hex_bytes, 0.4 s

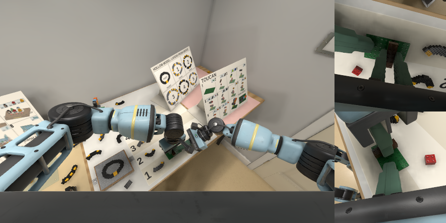R 68 569 266, -77 60 -21, -27 -1 96, 0. L 23 561 250, 0 100 1, -82 0 -58, 15. Base. Head 0 48. Camera 589, 0 74 67, 100 0 0

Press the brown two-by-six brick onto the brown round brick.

800800800800800800FFF8067F67807F180F7FAC6F800800800800800
